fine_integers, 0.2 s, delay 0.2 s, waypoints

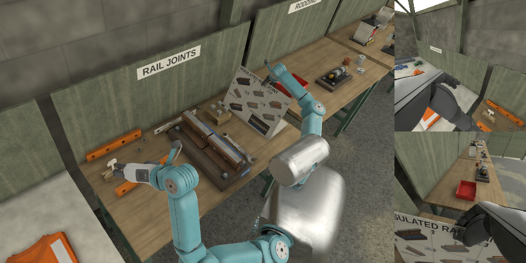R 446 -740 269, 56 -3 -83, -47 -83 -29, 0, tips 13 40 123, 23 50 125, 4 53 125. L 548 332 604, 45 -54 -71, -77 -64 0, 96, tips 15 12 123, 21 -106 124, 4 -106 125. Base. Camera 192 715 1329, 28 -62 -74, -87 -49 8
44600,-73954,26913,-27508,8434,-8556,0,1336,3973,12336,2285,5014,12470,356,5253,12477,54826,33166,60387,23878,-11124,9900,9600,1515,1194,12311,2122,-10564,12425,410,-10618,12530,0,0,0

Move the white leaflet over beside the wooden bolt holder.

43862,-75889,25619,-26680,8432,-8402,0,2071,7077,10732,1817,3050,11391,517,3905,11701,54841,33169,60412,23873,-11210,9927,9600,1513,1192,12311,2122,-10561,12426,410,-10614,12531,7,-1,2
